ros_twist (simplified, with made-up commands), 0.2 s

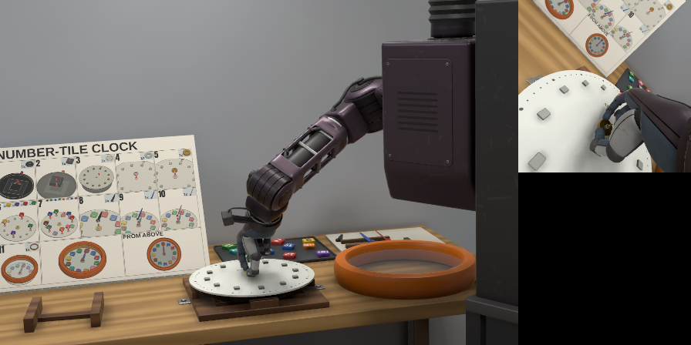R 503 0 821, 0 1 -100, 91 -40 -1, 8, tips 17 25 91, 16 54 92, 5 38 53, -9 36 47, -18 35 42. Base. Camera -662 994 1276, 74 -65 -17, -67 -74 -4

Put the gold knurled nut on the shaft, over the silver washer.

twist: {linear: {x: -0.002, y: -0.003, z: 0.000}, angular: {x: -0.05, y: 0.00, z: -1.81}}
gripper: {position: 0.000}
thumb: {thumb_x: 0.000, thumb_y: 0.000, thumb_z: 0.000}
index: {index_x: 0.000, index_y: 0.000, index_z: 0.000}
middle: {middle_x: 0.000, middle_y: 0.000, middle_z: 0.000}
ring: {ring_x: 0.000, ring_y: 0.000, ring_z: 0.000}
little: {little_x: 0.000, little_y: 0.000, little_z: 0.000}
cmd_vel: {linear: {x: 0.000, y: 0.000}, angular: {z: 0.00}}
